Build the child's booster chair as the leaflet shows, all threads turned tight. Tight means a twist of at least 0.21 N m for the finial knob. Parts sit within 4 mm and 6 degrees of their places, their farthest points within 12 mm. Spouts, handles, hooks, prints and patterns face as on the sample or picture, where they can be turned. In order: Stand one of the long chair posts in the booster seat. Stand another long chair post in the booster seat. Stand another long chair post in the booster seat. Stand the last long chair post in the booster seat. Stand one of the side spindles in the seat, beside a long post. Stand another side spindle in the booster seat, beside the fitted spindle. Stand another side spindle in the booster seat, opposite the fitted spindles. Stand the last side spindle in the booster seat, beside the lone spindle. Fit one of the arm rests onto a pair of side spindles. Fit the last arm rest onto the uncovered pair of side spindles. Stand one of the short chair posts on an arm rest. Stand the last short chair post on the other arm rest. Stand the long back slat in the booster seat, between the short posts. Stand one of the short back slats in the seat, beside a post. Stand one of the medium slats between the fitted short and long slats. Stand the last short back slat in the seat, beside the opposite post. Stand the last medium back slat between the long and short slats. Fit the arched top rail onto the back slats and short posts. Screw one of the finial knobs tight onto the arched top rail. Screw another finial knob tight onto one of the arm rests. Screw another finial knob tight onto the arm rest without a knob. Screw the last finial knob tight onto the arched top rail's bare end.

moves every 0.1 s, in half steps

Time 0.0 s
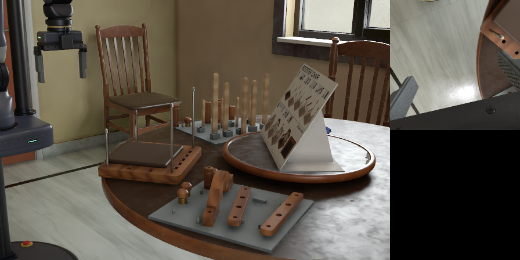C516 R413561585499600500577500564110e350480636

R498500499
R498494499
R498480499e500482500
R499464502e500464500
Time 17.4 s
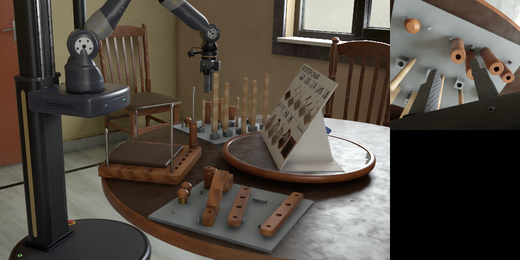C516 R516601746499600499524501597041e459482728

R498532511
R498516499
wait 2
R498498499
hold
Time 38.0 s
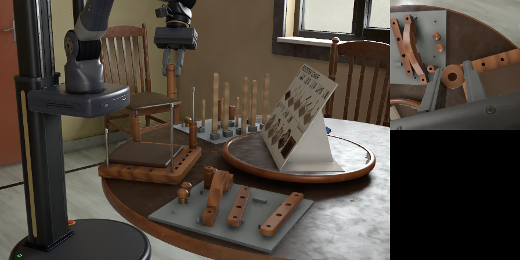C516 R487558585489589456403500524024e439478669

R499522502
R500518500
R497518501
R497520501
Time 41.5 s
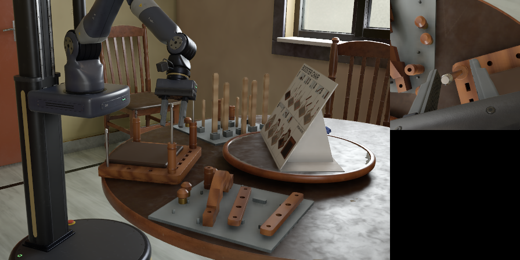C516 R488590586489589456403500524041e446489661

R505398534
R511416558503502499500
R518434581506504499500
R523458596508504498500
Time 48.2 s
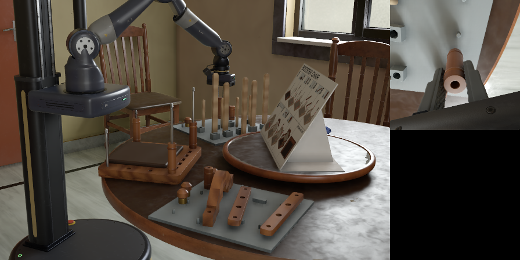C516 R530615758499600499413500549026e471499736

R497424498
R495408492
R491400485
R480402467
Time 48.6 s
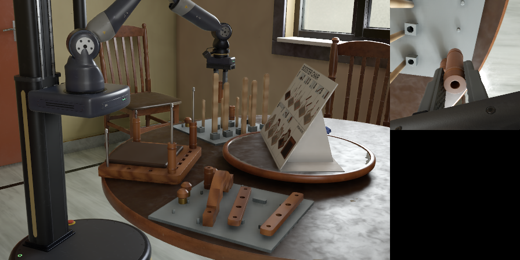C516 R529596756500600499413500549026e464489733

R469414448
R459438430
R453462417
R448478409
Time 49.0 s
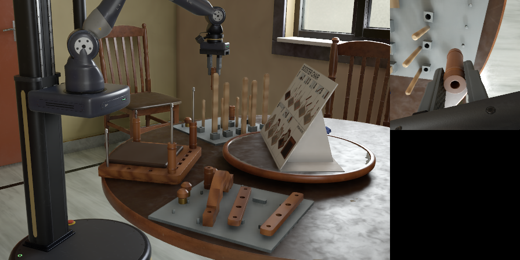C516 R521582742500600500413500549026e453477724

R445490405
R444494404
R445494405
R446494404
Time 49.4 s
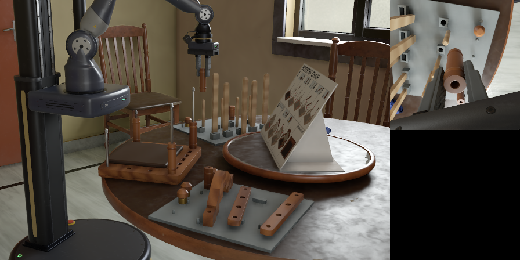C516 R509581722500600500413500549026e443470715

R446496404
R447494406
R445494405
R445494405
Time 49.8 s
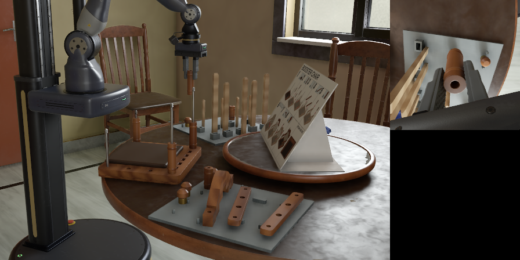C516 R497580701500600500413500549026e434465707

R447496406
R445496405
R447494406
R446494404
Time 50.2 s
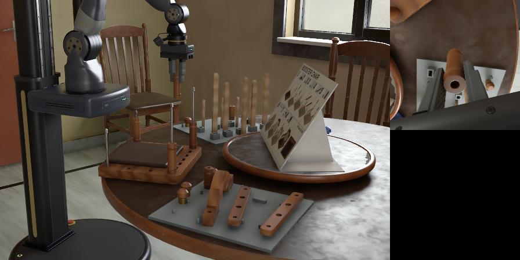C516 R486579681500600500413499549026e427463701

R448494405
R447496406
R447496406
R446496404
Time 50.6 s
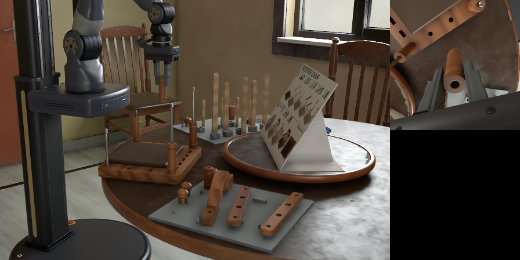C516 R474578661500600501413500549026e422463695

R446496404
R447496406
R447494406
R446494404
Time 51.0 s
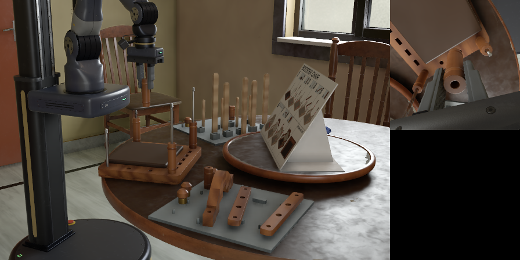C516 R463577641500600501413500549026e420464688

R448496405
R448496405
R448496405
R446496404
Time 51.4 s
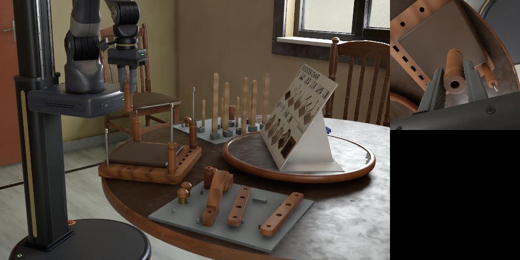C516 R451576620500600501413500549026e418466678

R448498409
R453502417
R460508428
R473514453
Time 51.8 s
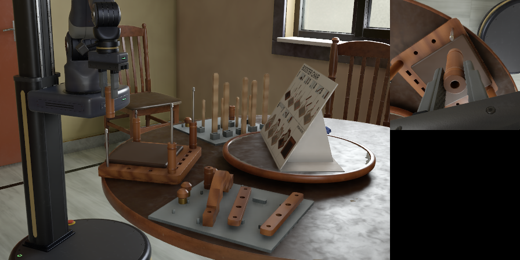C516 R441577602500600501413500549026e416471667

R486516477
R495508492
R498502499
hold
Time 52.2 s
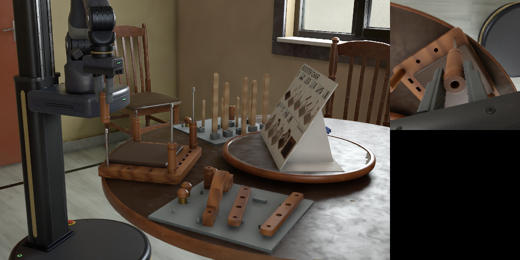C516 R439579598500600500413500549026e416473664

hold
hold
hold
R502500504
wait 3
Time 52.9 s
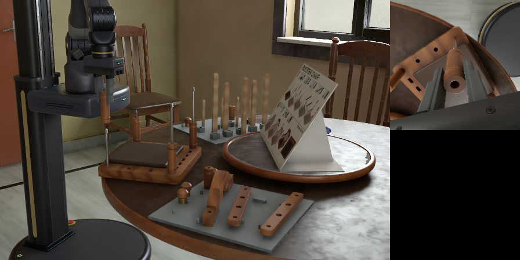C516 R439579599500600500413500549026e416473664

R499510502
R501522503
R500524500
R500520500
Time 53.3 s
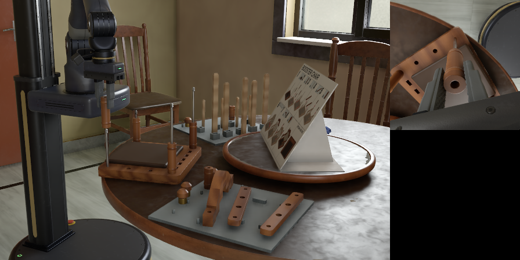C516 R439583599500600500413500549026e417474663

R499520502
R499524502
R500540500
R500560500
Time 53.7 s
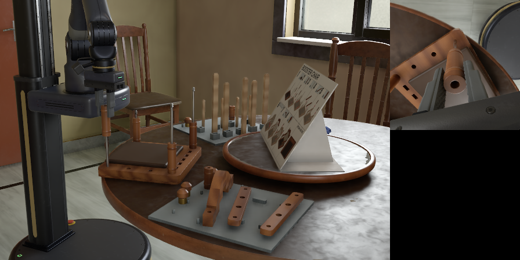C516 R439591599500600501413499549026e418476659

R499578502
R499584502
R500576500
R499564502
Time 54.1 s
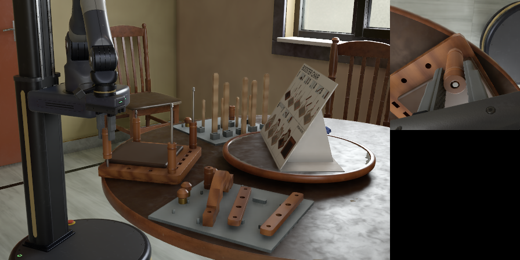C516 R439608599500600501413499549026e421484651

R499544502
R499526502
R499510502
R499502502
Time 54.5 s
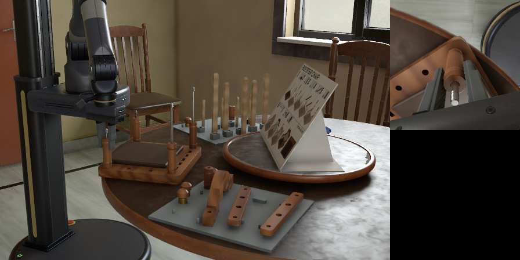C516 R439613599500600500413500549026e422488647

hold
hold
R499500502500500500510
R499500502500500500509
hold
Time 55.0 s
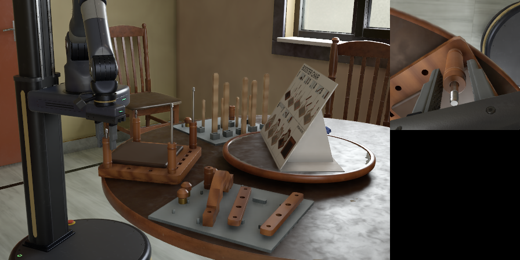C516 R439613599500600500413500549035e422488647

hold
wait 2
R500482500
R502464501
R503448507
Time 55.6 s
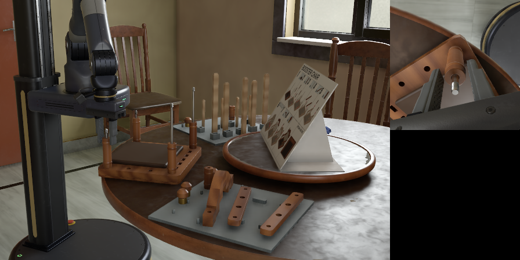C516 R440608599500600500413500549035e421486649

R508440517500500500493
R521450539
R535466561
R547482580
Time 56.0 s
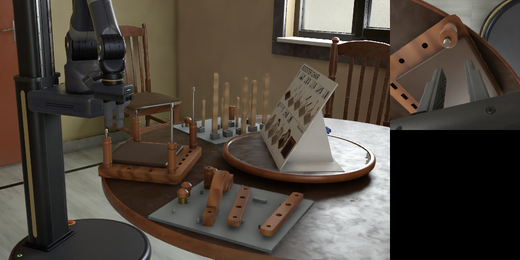C516 R445599609500600500413500549028e422478659

R553492589
R556494596
R556494596
R555492595
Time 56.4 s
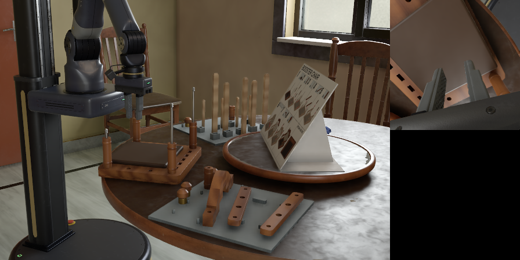C516 R458598629499600500413500549028e427473670

R555494595
R556494593
R556494593
R556492593
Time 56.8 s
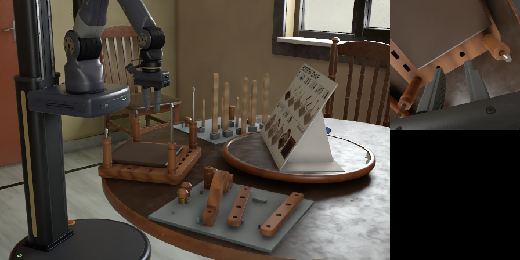C516 R470597650499600499413500549028e432470681

R555494595
R555494595
R555494595
R556494593
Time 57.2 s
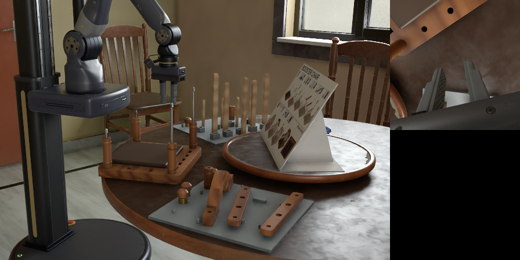C516 R482595670499600499413500549028e437469691

R556492593
R556492593
R557494594
R556494596
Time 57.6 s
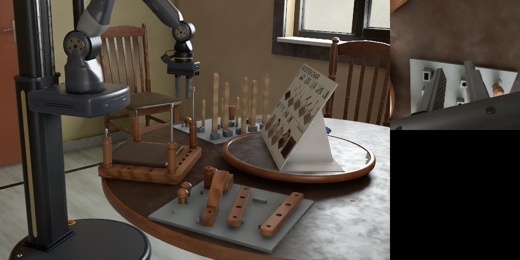C516 R494594691499600499413500549028e442469701

R555494595
R555494595
R557494591
R549498581
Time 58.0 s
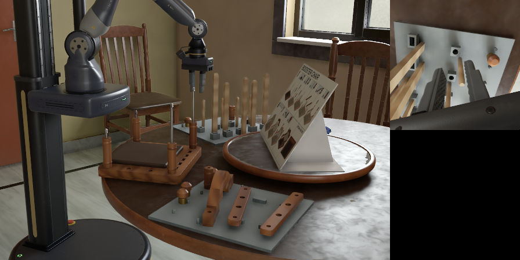C516 R506593711499600499413500549028e448472710

R540504569
R525512543
R512516522
R503512507
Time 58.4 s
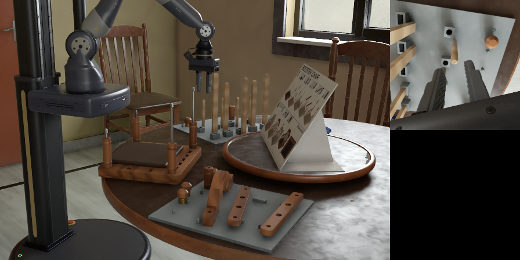C516 R511596720499600499413500549028e453476715

R500504500
hold
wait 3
R498498496
R496498495
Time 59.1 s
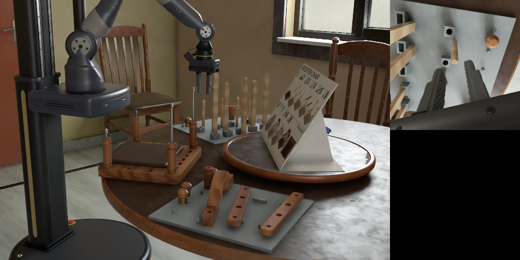C516 R512596719499600499413500549028e454476715

hold
hold
hold
R498516499
R498534499
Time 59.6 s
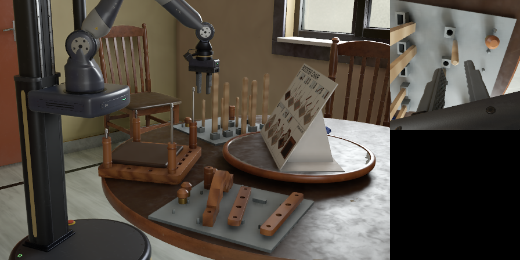C516 R511597719499600499413500549028e454477715

R497548498
R497550498
R498544499
R498534499
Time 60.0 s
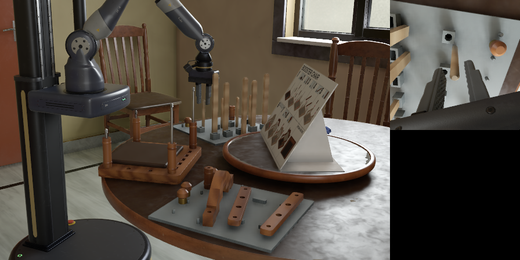C516 R511608719499600499413500549028e460482715

R498518499
hold
R498498499
R498498499500500500472
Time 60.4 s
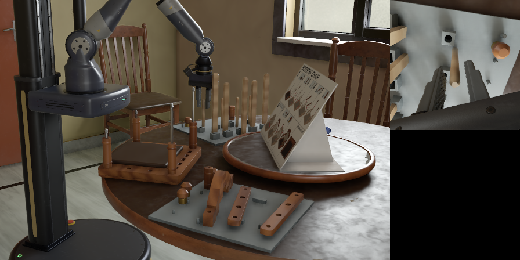C516 R511610719499600499413500549028e462483715

hold
hold
hold
hold
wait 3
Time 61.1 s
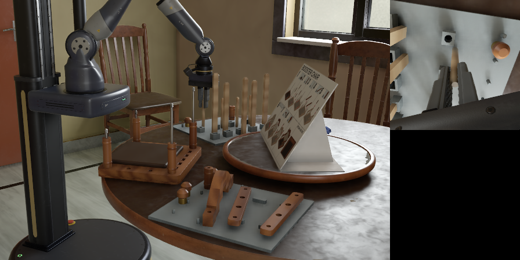C516 R511610719499600499413500549011e462483715

R498482499
R497466498
R494462494
R491466488
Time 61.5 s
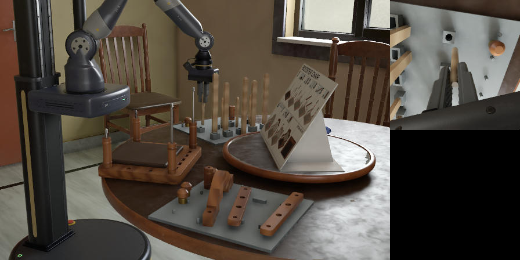C516 R511604718499600499413500549011e459480715

R479472469
R464482445
R452488426
R445490414
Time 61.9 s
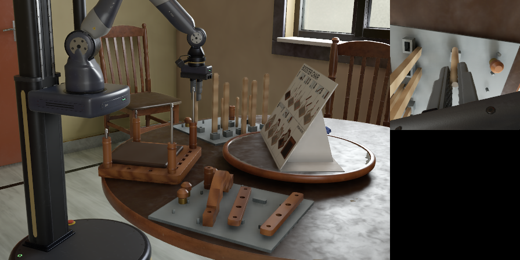C516 R503600706499600500413500549011e452475709

R442492411
R442492408
R440492407
R441492409
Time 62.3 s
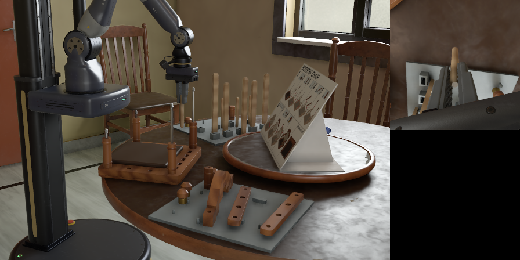C516 R490599686500600500413499549011e445471699

R442492411
R443492409
R442492408
R442492411
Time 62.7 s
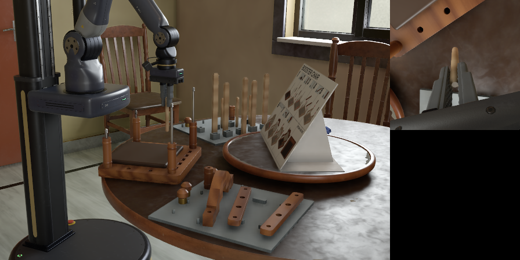C516 R477597666500600500413500549011e437469691

R448496421
R456504433
R472514457
R486518480
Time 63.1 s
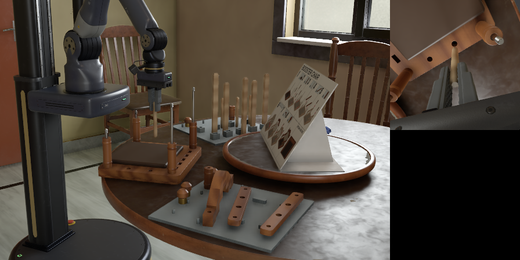C516 R470599654499600500413499549011e433469684

R495512492
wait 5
R499500502
hold
hold
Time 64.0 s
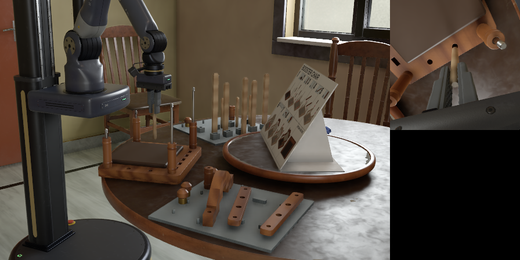C516 R469600654499600500413499549011e434470682

R500498500
hold
R500502500
R500512500
R499520502
R497522501
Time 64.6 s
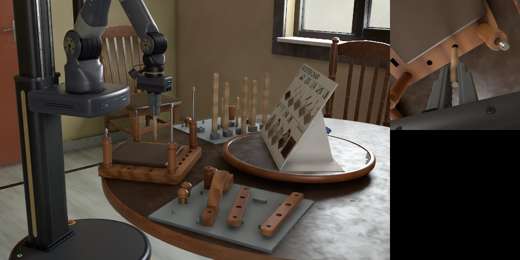C516 R470602654499600500413499549011e436471681

R498518499
R498516499
R500518500
R499520502
